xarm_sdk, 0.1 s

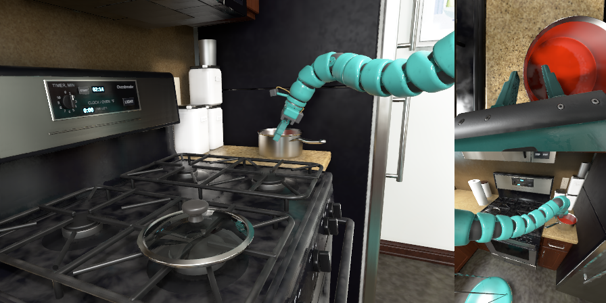R 738 -586 1004, 48 -2 -88, 23 -96 14, 40. Camera 446 471 1190, 41 -88 -22, -91 -42 -3
arm.set_servo_cartesian([737.6, -585.6, 1003.9, 170.6, -27.3, 17.6])
arm.set_gripper_position(307)

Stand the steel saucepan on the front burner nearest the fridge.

arm.set_servo_cartesian([738.5, -583.1, 981.7, 171.0, -27.3, 17.4])
arm.set_gripper_position(291)
